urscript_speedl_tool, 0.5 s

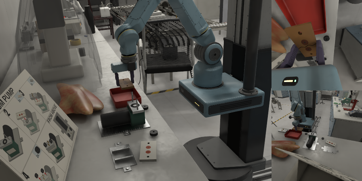R -55 455 1164, 1 100 0, 97 -1 26, 53. Camera 570, -3 40 92, 100 8 0

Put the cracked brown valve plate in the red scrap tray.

speedl(in_tool([0.112, 0.000, 0.084, -0.01, 0.00, -0.02]), a=5)
rq_move(100)
